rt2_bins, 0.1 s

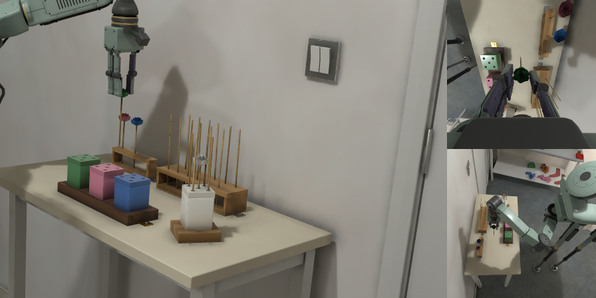R 681 122 250, 3 1 -100, 100 1 3, 31. Base. Camera -317 -1263 520, 68 69 -23, 72 -68 8

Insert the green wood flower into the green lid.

0 110 124 128 127 127 128 197 128 128 128
